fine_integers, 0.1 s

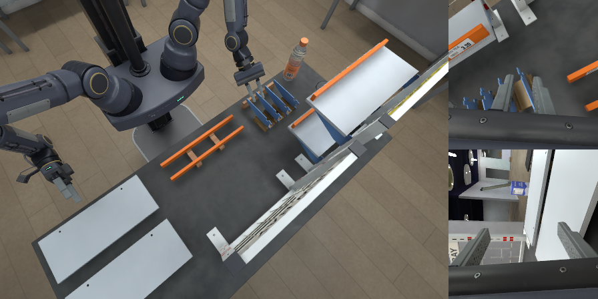R 305 -469 140, 98 0 -18, -18 -20 -96, 94. L 416 282 182, 74 -5 -67, -42 -81 -40, 26. Base. Camera 712 -171 912, -26 26 -93, 64 77 4
30541,-46869,14032,-14993,12252,-12451,9400,41608,28245,18232,-25630,8489,-11607,2567,0,0,0

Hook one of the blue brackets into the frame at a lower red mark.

27808,-47212,10073,-12564,12365,-12162,9400,41805,28955,16166,-26913,5349,-12710,2567,-9,-2,-2
